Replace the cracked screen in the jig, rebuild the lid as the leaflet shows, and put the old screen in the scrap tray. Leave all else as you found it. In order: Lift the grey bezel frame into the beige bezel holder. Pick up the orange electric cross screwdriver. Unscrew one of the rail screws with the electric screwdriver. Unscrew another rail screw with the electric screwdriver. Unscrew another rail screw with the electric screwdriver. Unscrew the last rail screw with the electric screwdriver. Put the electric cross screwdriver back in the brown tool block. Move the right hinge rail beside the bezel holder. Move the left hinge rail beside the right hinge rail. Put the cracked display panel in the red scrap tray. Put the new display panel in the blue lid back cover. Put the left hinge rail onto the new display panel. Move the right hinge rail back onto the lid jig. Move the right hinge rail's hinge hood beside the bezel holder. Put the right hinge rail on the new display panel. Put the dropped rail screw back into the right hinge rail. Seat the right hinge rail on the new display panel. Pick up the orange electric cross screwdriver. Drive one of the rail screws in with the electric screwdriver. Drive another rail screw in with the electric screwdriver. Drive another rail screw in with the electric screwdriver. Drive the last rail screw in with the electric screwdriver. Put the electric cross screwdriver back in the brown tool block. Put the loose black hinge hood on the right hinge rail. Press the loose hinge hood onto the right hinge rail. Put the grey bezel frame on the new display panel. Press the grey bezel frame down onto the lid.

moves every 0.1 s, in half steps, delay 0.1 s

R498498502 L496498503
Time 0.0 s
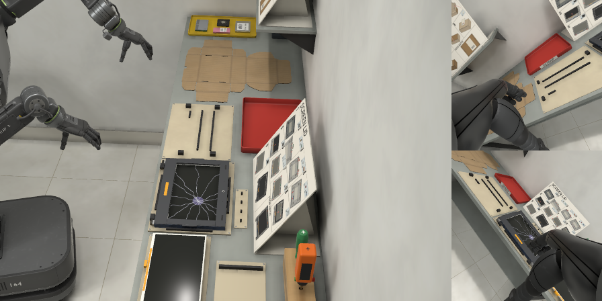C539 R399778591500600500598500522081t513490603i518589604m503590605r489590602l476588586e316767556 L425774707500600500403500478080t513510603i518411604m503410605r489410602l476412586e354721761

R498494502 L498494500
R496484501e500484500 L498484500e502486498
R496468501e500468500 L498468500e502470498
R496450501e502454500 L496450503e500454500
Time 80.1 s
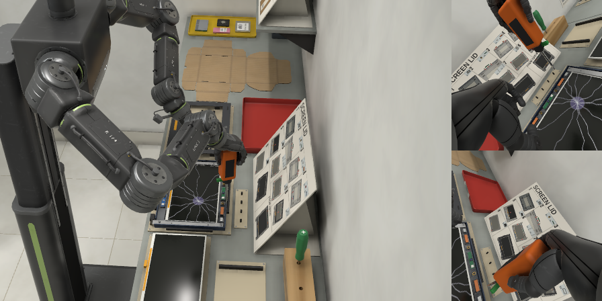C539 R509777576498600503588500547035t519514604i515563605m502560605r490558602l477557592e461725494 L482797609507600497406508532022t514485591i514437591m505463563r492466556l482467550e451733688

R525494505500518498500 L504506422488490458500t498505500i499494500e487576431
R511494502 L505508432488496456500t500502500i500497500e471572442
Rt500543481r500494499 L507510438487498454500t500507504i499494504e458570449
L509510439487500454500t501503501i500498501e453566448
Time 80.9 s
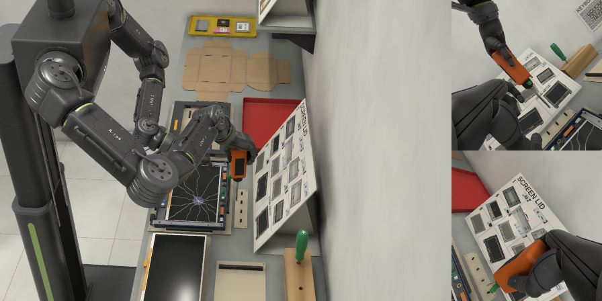C539 R514776577499600503593499537034t519514604i515563605m502560605r489557602l477557592e463726497 L486799586551585487418553521038t513495595i513426597m505463563r492466556l482467550e442753670

L507512452491502461500t500505507i500495507e465536442
L503510463492502471500t500504504i500496504e475526452
L502506477497502482500t500503503e486514470
L500502490498502490500
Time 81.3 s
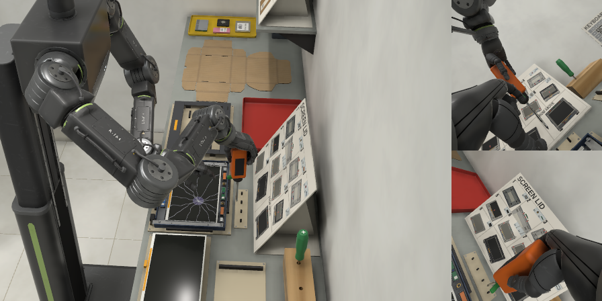C539 R514776576499600503593499537034t519514604i515563605m502560605r489557602l477557592e463726497 L489801577569570482432572518047t513501603i512420604m505463563r492466556l482467550e435760660

hold
L498500500
hold
hold
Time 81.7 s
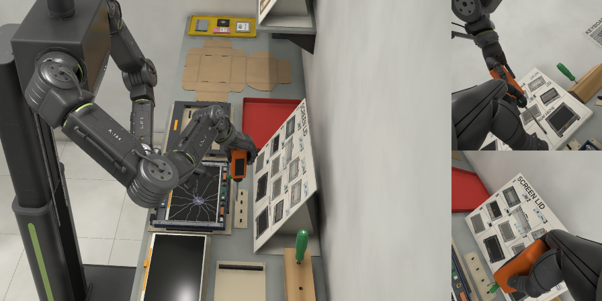C539 R514776577499600503593499537034t519514604i515563605m502560605r489557602l477557592e463726497 L489801575572567481436575518048t513502604i512419604m505463563r492466556l482467550e435761658

hold
hold
L497500505
hold
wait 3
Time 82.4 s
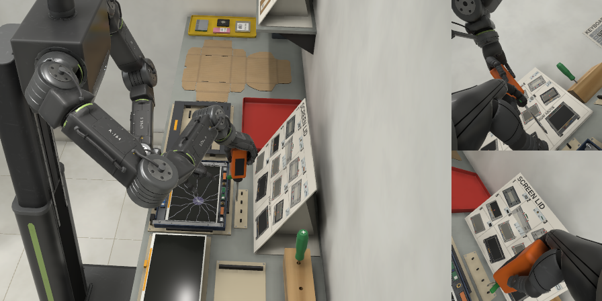C539 R514776576499600503593499537034t519514604i515563605m502560605r489557602l477557592e463726497 L489801576572567481436575518048t513502604i512419604m505463563r492466556l482467550e435761658

L519496505e500500502
L538496509e498500502
L549496511
L545496510
L536496507
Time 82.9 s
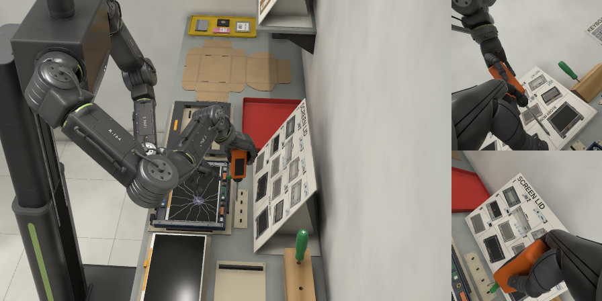C539 R514776576499600503593499537034t519514604i515563605m502560605r489557602l477557592e463726497 L495801577572567481436574518048t513502604i512419604m505463563r492466556l482467550e435760659

L529498505
L519498505
hold
hold
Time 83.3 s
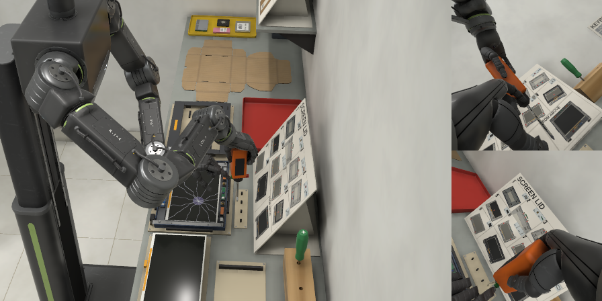C539 R514776576500600503593499537034t519515604i515563605m502560605r489557602l477557592e463726497 L500801578572567481436575518047t513502604i513420604m505463563r492466556l482467550e437760659

L496498501
L475498499i500498500
L452500495
L435500492
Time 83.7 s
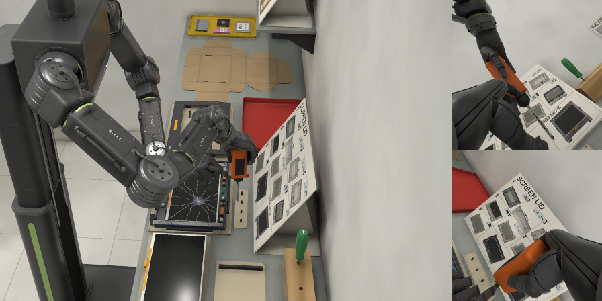C539 R514776577500600503593499537034t519514604i515563605m502560605r489557602l477557592e463726497 L499801578572567481436575518047t513502604i513420605m505463563r492466556l482467550e436760659

Rt498543481r502494498 L435498492
L454498494i500501500
hold
hold
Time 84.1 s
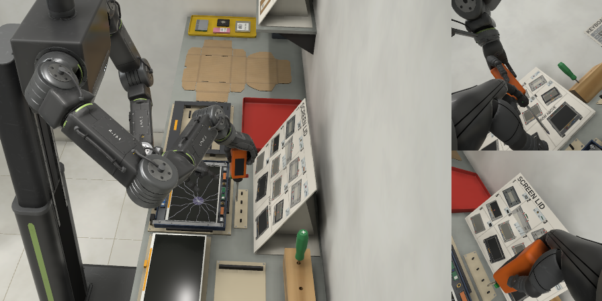C539 R514776576500600503593499537034t519514604i515563605m502560605r490557602l477557592e463726497 L489801577572567481436574518048t513502604i513419605m505463563r492466556l482467550e431761659

hold
hold
hold
R498494476 L494496513502500510500
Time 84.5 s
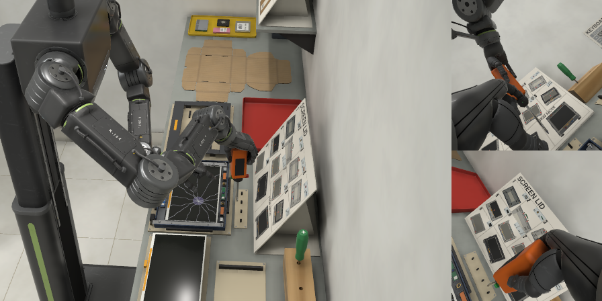C539 R514776576499600503593499537034t519514604i515563605m502560605r490557602l477557592e463726497 L489801576572567481436574518048t513502604i513420605m505463563r492466556l482467550e431762659

R500492447e482480459 L491494526506500519500
R502490414500498500500e467472435 L490490543508500531500
R502490392500496500500e457464423 L487488551511500537500
R501488378e448460418 L488486557512500541500
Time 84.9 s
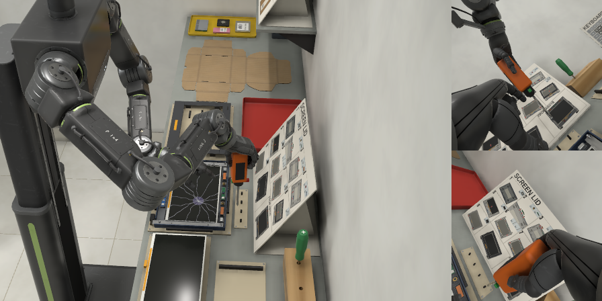C539 R515776569500600503593499538034t519514604i515563605m502560605r490557602l477557592e460723491 L488800580565574482429568519048t513502604i513420605m505463563r492466556l482467550e430760664

R501488374500496498500e442456419 L486486558512500542500
R502486371500496498500 L487486559512500544500
R502486373 L487488559512500544500e522462553
R502486373498496500500 L487488559512500544500e528458550
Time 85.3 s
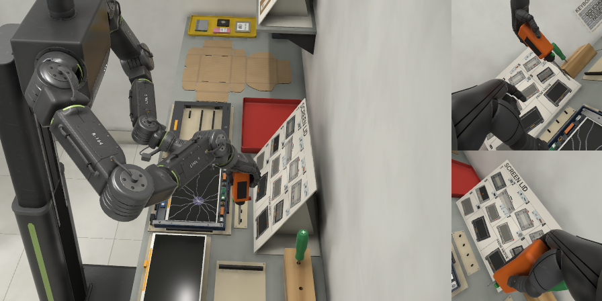C539 R515774545500600503591498541034t519514604i515563605m502560605r490557602l477557592e448714474 L485799591542590489413543524048t513502604i513420605m505463563r492466556l482467550e432754677

R502488373498496500500 L487488559512502544500t500499498i500501498
R502488373498496500500 L488488555514508542500t500494501i500506501m500500499
R504486373 L489490551513518538500t500500499i500501498m501500500
R513486375 L489492541512528530500t500498496i500502496m501500500
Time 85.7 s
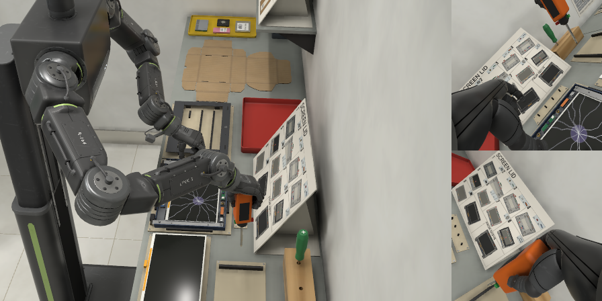C539 R516772524500600503590499543034t519514604i515563605m502560605r490557602l477557592e438708466 L482797601518598495406518528043t513499604i513423604m505463562r492466556l482467550e437746685

R526488379 L492494532511536524500t500491500i500509500m500500499r500500499l500500499
R553490394500504500500 L494494522507540517500t500501499i500499498m499500500r500501500l501500500
R577492414500510498500 L497496515504542511500t500498495i500502493r500500501
R601494444498514498500e568508536 L498496511503544507500t500500492i500499493m500500501r500500501l500500501
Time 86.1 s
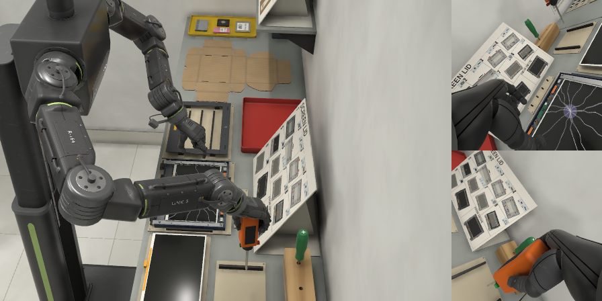C539 R521771505500600503591499542034t519514604i515563605m502560605r490557602l477557592e435705464 L480796606504600499411504545037t513495603i513428603m505463562r492466555l482467549e440739690

R614496468498518498500 L499498506503546506500i500502494
R621496485498520500500 L499498504501546504500t500497494i500503495
R617496494498520500500 L498500502500546502500t500496495i500504496
R600496499498518498500 L498498500500546500500t500495496i500504497
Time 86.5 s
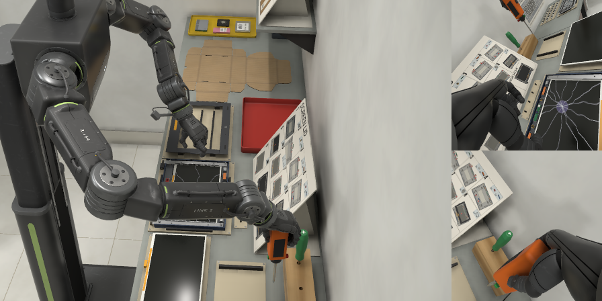C539 R542771497499600503595499533034t519514604i515563605m502560605r490557602l477557592e452708475 L480796607500600500428500570034t513493593i513429593m505463563r492466556l482467550e444732694

R576496502498514498500 L498498498500546500500t500494498i500504499
R543496504 L498498498500546500500i500504500
R519496505 L495498497498546500500t500496499i500503499r500500499e542460496
L497498496498546500500t501489498i502511497m500500498r500500498l500500498
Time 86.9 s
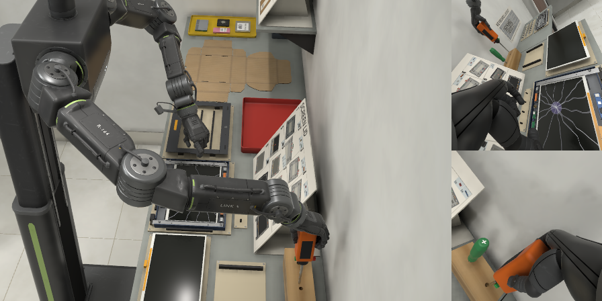C539 R554771497500600503597500526034t519514604i515563605m502560605r490557602l477557592e460710483 L480796606500600500447500585027t513488591i513434591m505463563r492466556l482467550e448728694

L497498496500544500500t501497500i501504500m500500499r500500499l501500500
L498498498500536502500t500498501i500502501m500500501
L498498498500528500500m500500501r500500501l500500501
L498500500i500501500
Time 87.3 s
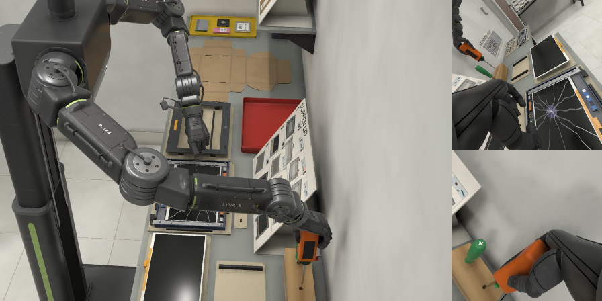C539 R555771497500600502597499525034t519514604i515563605m502560605r490557602l477557592e460710484 L480796606500600500471500596018t514482590i514440591m505463562r492466555l482467550e455721693

L498500500500508500500t500496498i501506498m500500498r500500499l500500498
Lt501500499i500500501m500500499r500499500l501500500
Li500498501m500500501r500500501
Lt500502501m500500501r500500501l500500501
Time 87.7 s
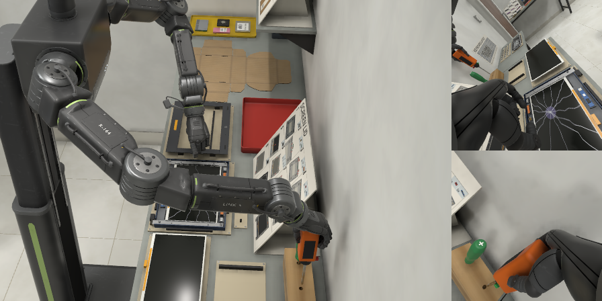C539 R555771497500600502597499525034t519514604i515563605m502560605r490557602l477557592e460710484 L480796606500600500478500597015t513480590i514443590m505463561r492466555l482467549e457719693

hold
hold
L496498501
R495494505
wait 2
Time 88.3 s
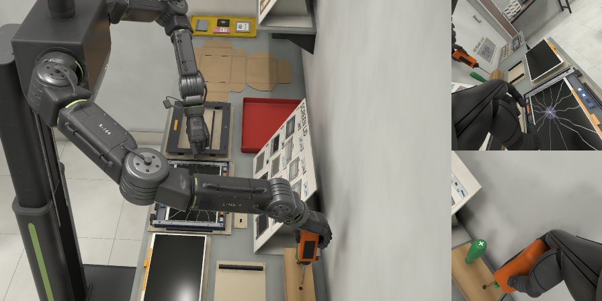C539 R555771497500600502597499525034t519514604i515563605m502560605r490557602l477557592e460710484 L480796605500600500478500597018t514482591i514439592m505463562r492466556l482467550e457719692

R496494501
hold
hold
R498508500
R498524500
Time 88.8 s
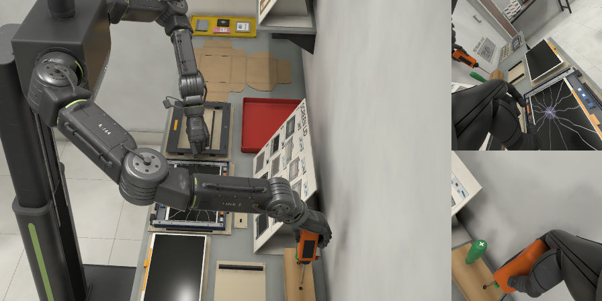C539 R555771497500600502597499525034t519514604i515563605m502560605r490557602l477557592e460710483 L480796605500600500478500597018t514482591i514439592m505463562r492466556l482467550e457719693

R498542502
R498552502t497543481
R498564502
R498570502
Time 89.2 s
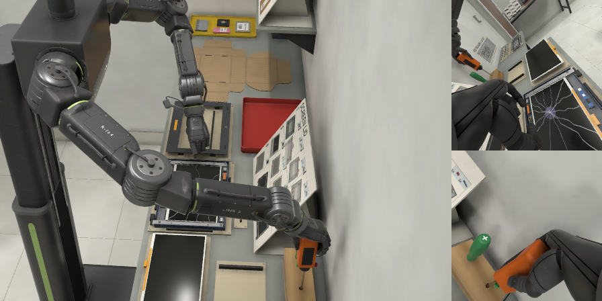C539 R555779497500600502597499526034t519514604i515563605m502560605r490557602l477557592e461713486 L480796605500600500478500597018t514482591i514439592m505463562r492466556l482467550e457719692

R496568503
R494556501t498534489i502480495m501490497r500495498
R496534501t498512498i501493499m501497499r500498500
R496514501t500499500i500501500m500501500r500501500l500501500
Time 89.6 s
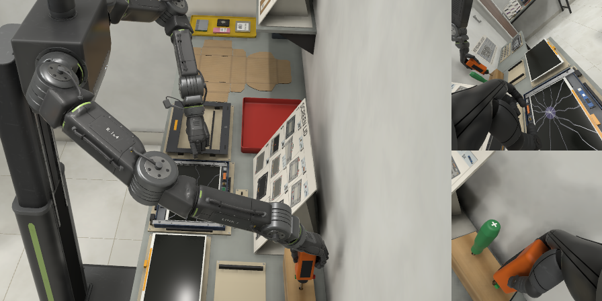C539 R555790497500600503597499525035t518514604i516563605m502560605r490558602l477557592e463720493 L480796606500600500478500597018t514482591i514439592m505463562r492466556l482467550e457719692

Rl500502500
Rt500499500i499502500m499502500r500502500l500503500
Rt500499500i499502500m500502500r500503500l500503500
Rt499495499i499506500m500506500r500507500l500507500
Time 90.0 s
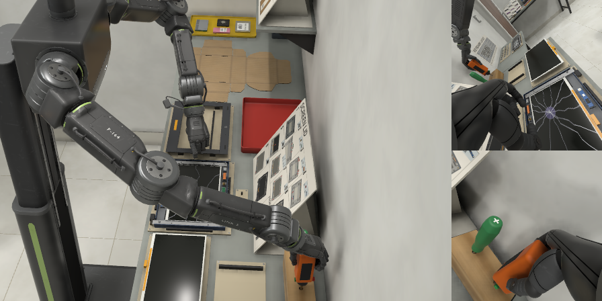C539 R556792497500600502597499525041t518511604i515565606m502563605r489560602l477560592e464721495 L480796606500600500478500597018t514482591i514439592m505463562r492466556l482467550e457719693

Rt497492499i501510500m501511500r500512500l500514500
Rt496489500i502514500m501515500r500514500l501515499
Rt496489500i502514500m501515500r500516500l501514498
Ri502509500m501509500
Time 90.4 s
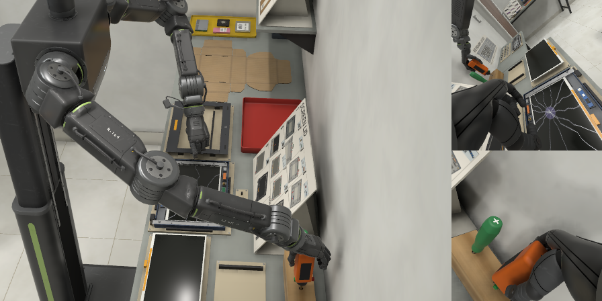C539 R556791497500600502597499525066t515500604i516580606m503578605r489575602l477576591e464721495 L480796606500600500478500597018t514482591i514439592m505463562r492466556l482467550e457719692

Rt498496500i501502499l500505498
R496494501i501498500l499504499
R496474501t499500501
R496450501e494470471
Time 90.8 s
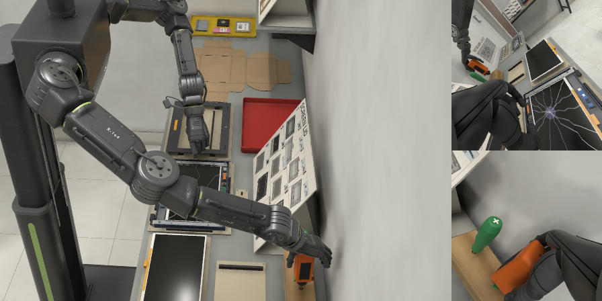C539 R556791497500600502597499525073t513496604i517582605m504582605r489581602l477582589e464721495 L480796606500600500478500597018t514482591i514439592m505463562r492466556l482467550e457719692

R494426501t500501500e490456457
R494414501e488452458
R494420501e492460467
R496432503e496468478
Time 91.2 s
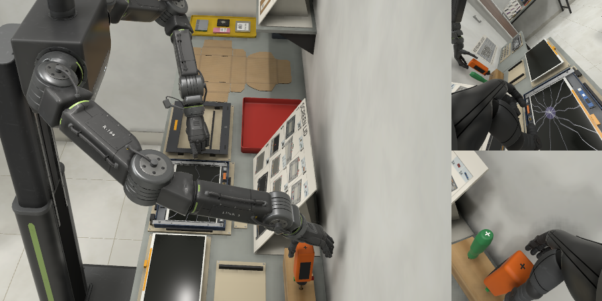C539 R555780497501600502597499525072t513497604i518581606m504582605r489582602l477581589e462715488 L480796606500600500478500597018t514482591i514439592m505463562r492466556l482467550e457719692

R496458503e500480490
hold
hold
R496496501
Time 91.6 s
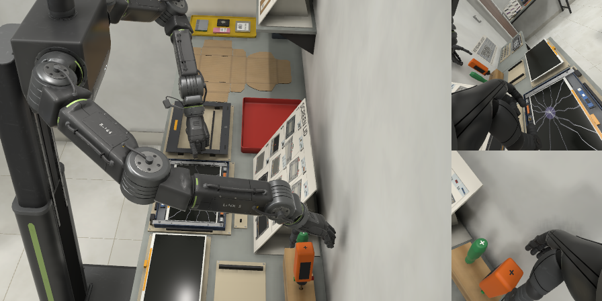C539 R555773497500600502597499525072t513497604i518581606m504582605r489582602l477581589e461711484 L480796606500600500478500597018t514482591i514439592m505463562r492466556l482467550e457719692

hold
hold
Ri500501500m500499500
Rt500498500i499502499m500488498r500494500l500501500
Rt500495500i497505499m500466485r500471493l502484503
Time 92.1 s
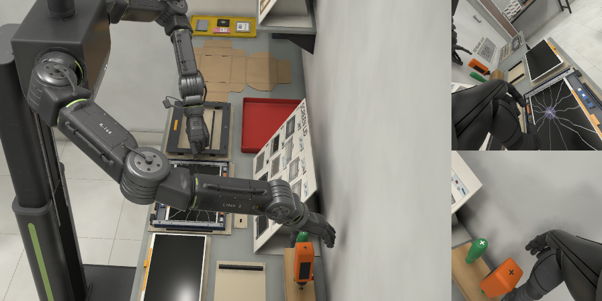C539 R555773497500600502597499525071t513497604i517582605m504579605r489581602l477581589e461710484 L480796606500600500478500597018t514482591i514439592m505463562r492466556l482467550e457719692

Rt500493499i496506498m501461470r501455474l505460494
Ri496505499m502469461r502461459l506452473
Rt500497499r501480464l504469461
Ri499501500m501496486l501490468
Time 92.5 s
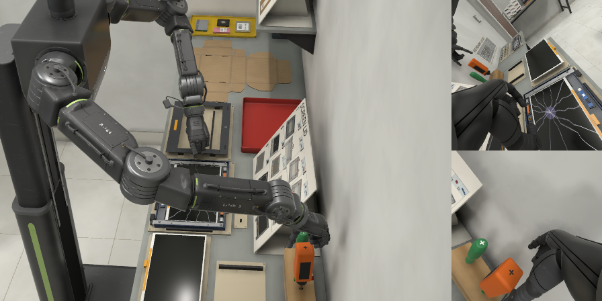C539 R555773497500600502597499525060t513490603i513589604m505537567r491534565l482532567e461710484 L480796606500600500478500597018t514482591i514439592m505463562r492466556l482467550e457719692

Rl500502486
Rr501500498l500500496
R482498501m500500499r501500498l500500498 L498508488500502500500
R456496502 L498520466500508500500
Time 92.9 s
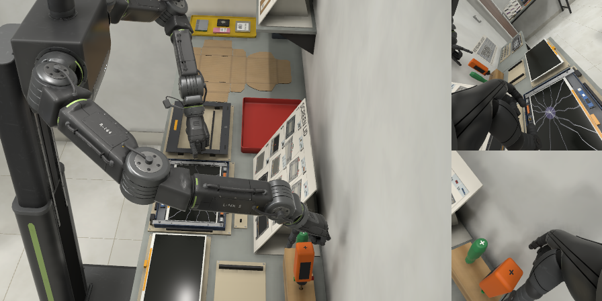C539 R555773497500600502597499525061t513490603i513589604m505537563r492533559l482532552e461710484 L480796605500600500478500597018t514482591i514439592m505463562r492466556l482467550e457719692

R419496503r500500498 L496538436500512500500t500499500i500501500
R389496505r500501498l500501499 L495550409500518500500
R367496509 L494560391500520500500
R358498513 L495564385500522498500
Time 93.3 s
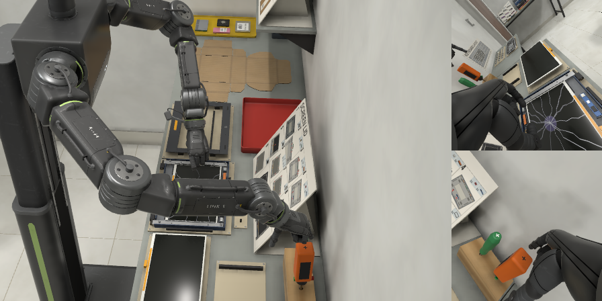C539 R542772498501600501597499525061t513490603i513589604m505537562r492534556l482533551e452708475 L480803594499600500485500599017t514482591i514440592m505463562r492466556l482467550e462725684

R357504521 L495566385500522498500t500499500
R360510533 L495566387500520498500
R364520544 L497558399498518498500
R370528555 L499546417498516498500
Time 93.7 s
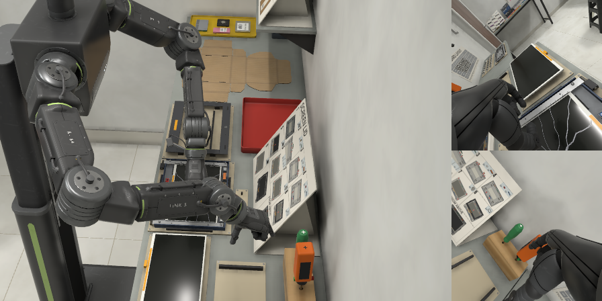C539 R519774501501600501597498525061t513490603i513589604m505537562r492534556l482533550e434705464 L480814575499600501498499600016t514481591i514440592m505463562r492466556l482467550e469733664

R378536566 L499530443
R384542575 L498516470500506498500
R389548580e475516497 L498506490
R391550582e484522501
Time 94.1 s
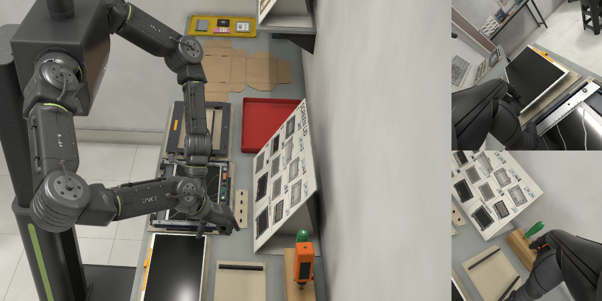C539 R498780511501600502597499525061t513490603i513589604m505537562r492534556l482533550e423705460 L480820565500600500504500600016t514481591i514440592m505463562r492466556l482467550e471736650

R391550582e491530506
R391550580e493536507
R393550579502498500500 Le506494497
R393550579500494498500
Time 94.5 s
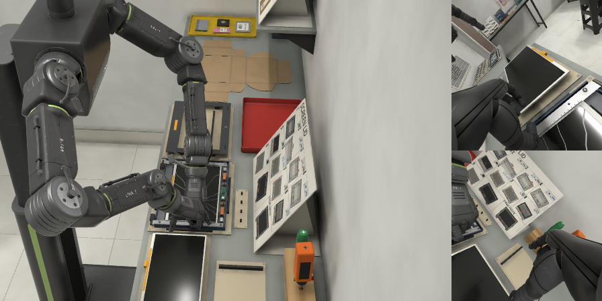C539 R480789524501600502597499525061t513490603i513589604m505537562r492534556l482533550e421710461 L480820565500600500504500600016t514481591i514440592m505463562r492466556l482467550e471736650

R398548576497486494500
R411542566492474491500
R427534555490464488500
R443528543489458484500
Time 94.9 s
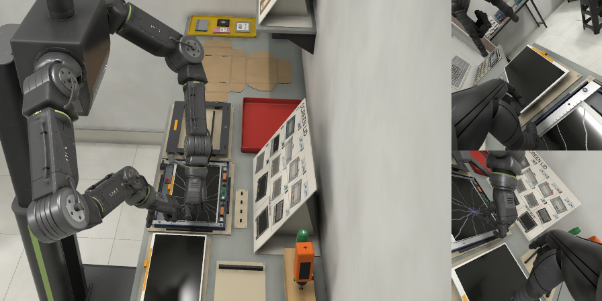C539 R462798537505600499593496537061t513490603i513589604m505537562r492534556l482533550e419720464 L480820565500600500504500600016t514481591i514440592m505463562r492466556l482467550e471736649

R453524533489456484500
R462520527489456484500
R468518522487456484500
R471514520487456484500
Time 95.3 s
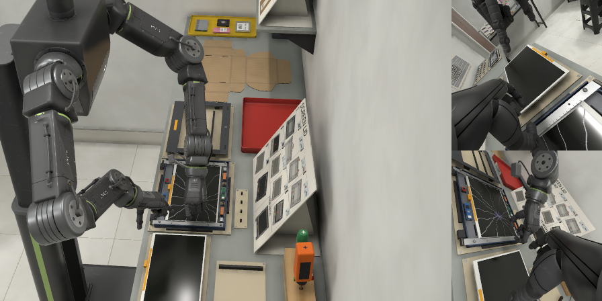C539 R457801541515599495581491558061t513490603i513589604m505537562r492534556l482533550e418723465 L480820565500600500504500600016t514481591i514440592m505463562r492466556l482467550e471736649

R473514519487456484500
R475512517487456484500
R477514517489456484500e507502503
R477514517489456484500e509502502
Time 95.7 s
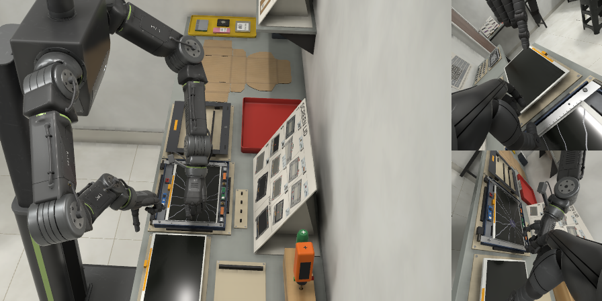C539 R453804544526596493562489577061t513490603i513589604m505537562r492534556l482533550e418724465 L480820565500600500504500600016t514481591i514440592m505463562r492466556l482467550e471736649

R479514518489456484500t500501500e511504504
R479514520487456484500
R480516522487456484500t500501501i500498501
R481518526487458484500
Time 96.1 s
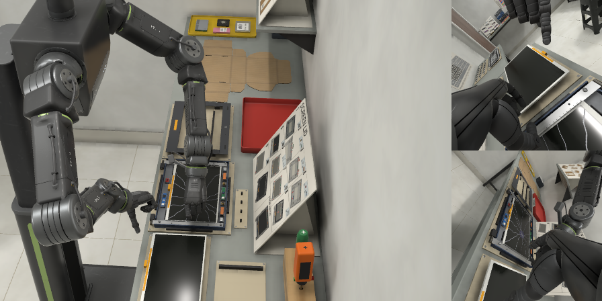C539 R450806547537593494539490591060t513490603i513589604m505537562r492534556l482533550e419725466 L480820565500600500504500600016t514481591i514440592m505463562r492466556l482467550e471736649

R480522534489458484500t500504501i500499500
R484526544489458484500t500510503i500495502r500500499l500500499
R490534563489462486500t500505501i500496501r500499500
R500544586492472489500t500505500i500493501e557562563
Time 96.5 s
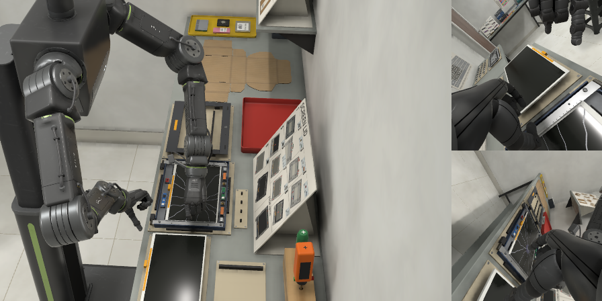C539 R447810553547588498514494599052t513496605i513585605m505537562r492534555l482533550e422729469 L480820565500600500504500600016t514481591i514440592m505463562r492466556l482467550e471736649

R506546597495482493500t500508499i500489500
R509540590t500507501i500491501m500500499r500500499
R506528566t501523499i501477499m500500497r500500498l501500498
R503514536t500501500i500500499m500500501r500501500l501500501
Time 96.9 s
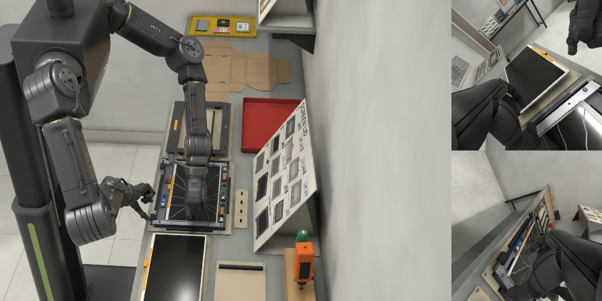C539 R448818568551586501504497600039t513504605i513574606m505537562r492533555l482533549e430739480 L480820565500600500504500600016t514481591i514440592m505463562r492466556l482467550e471736649

Rt500506499i500494499m500500501r500501500l500500501
Rt499497499i499505499r500500501
R498500500t500495499i500505500
Ri500506500
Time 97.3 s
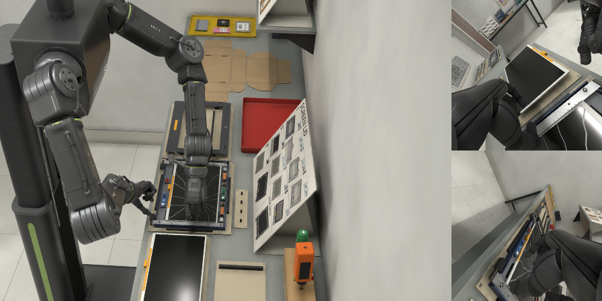C539 R449819571551586501504497600028t513511605i513567605m505537562r492534555l482533550e432742483 L480820565500600500504500600016t514481591i514440592m505463562r492466556l482467550e471736649

Rt500495500
hold
R498500500
R500502500
hold
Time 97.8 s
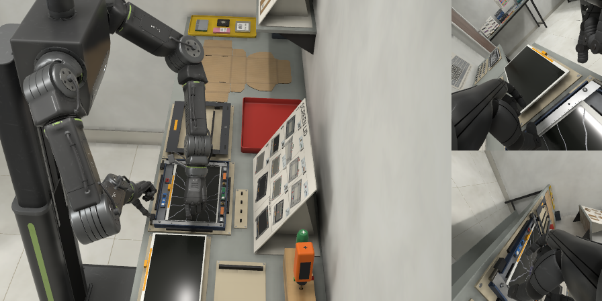C539 R449819571551586501504497600037t513505604i513573605m505537562r492533555l482533550e432743484 L480820565500600500504500600016t514481591i514440592m505463562r492466556l482467550e471736649

hold
hold
R498516500
R498532500
R498548502498500502500
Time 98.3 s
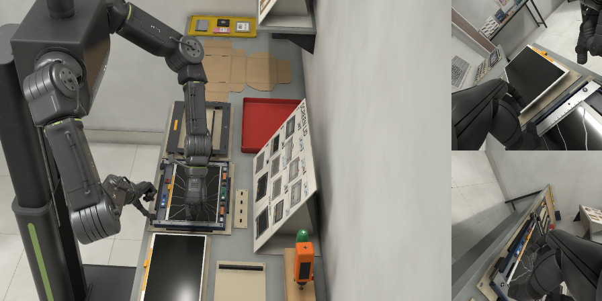C539 R449820571551586501504497600037t513505604i513573605m505537562r492533555l482533550e432743484 L480820565500600500504500600016t514481591i514440592m505463562r492466556l482467550e471736649

R498552502
R498546502
R498538500
R498522500
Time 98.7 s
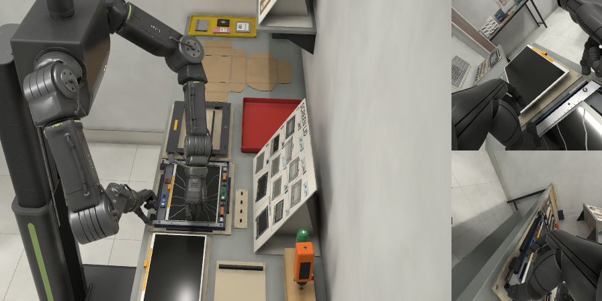C539 R449828571550587500504498600037t513505604i513573605m505537562r492533555l482533550e430746487 L480820565500600500504500600016t514481591i514440592m505463562r492466556l482467550e471736649

hold
hold
Rt500504500i500497500
R498500502t500506500i500495500
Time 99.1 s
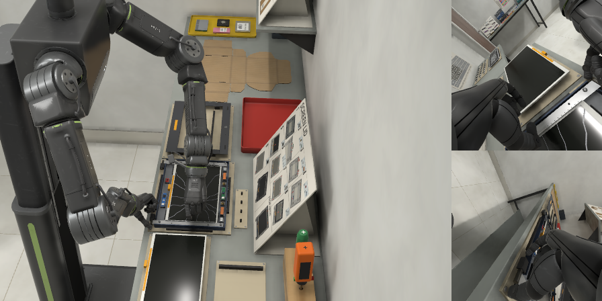C539 R449831570550587500504498600037t513505604i513573605m505537562r492533555l482533550e429748488 L480820565500600500504500600016t514481591i514440592m505463562r492466556l482467550e471736649

Ri500495500
Rt500505500i500495500
Rt500504500i500495500
Ri500495500
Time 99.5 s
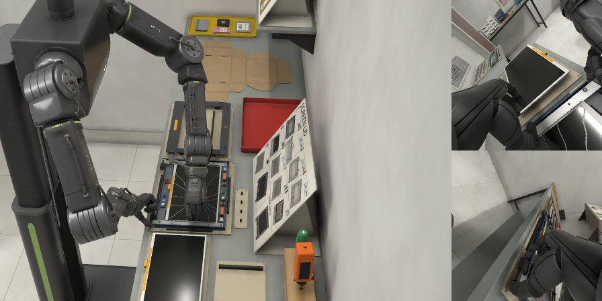C539 R449831571550587500504498600028t513511604i513567605m505537562r492533555l482533550e429748488 L480820565500600500504500600016t514481591i514440592m505463562r492466556l482467550e471736649

Rt500499500i500495500
Ri500495500
Rt500505499
Rt501516498i501489498m500500498r500501498l501500498
Rt502524495i502482495m500500497r500500497
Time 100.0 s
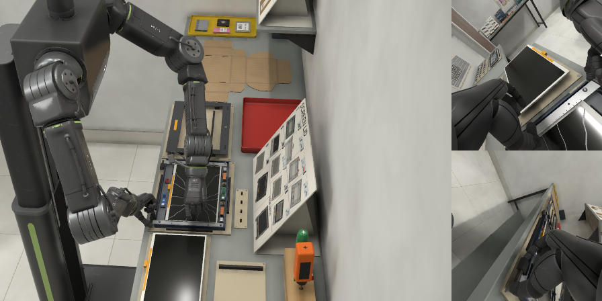C539 R449831571550587500504498600026t512511604i513562606m505537562r492533555l482533550e429748488 L480820565500600500504500600016t514481591i514440592m505463562r492466556l482467550e471736649

Rt502524495i503479494
R498498500t502525494i503477493m500500497r500500498l500500498
R498490500m500500497r500500498l500500498e510494498
R498480500r500500498
